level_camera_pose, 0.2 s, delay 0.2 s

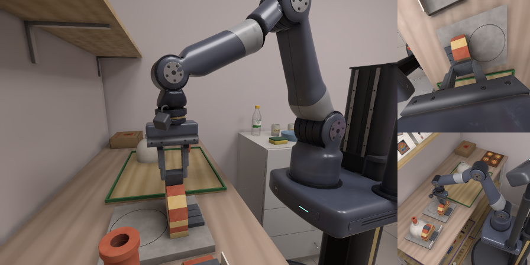R -61 191 418, 0 100 0, -97 0 -24, 39. Base. Camera 335, 0 22 98, 100 1 0
R485548355500600500403500476039 B500500500

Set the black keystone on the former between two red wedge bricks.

R485552355500600500403500476034
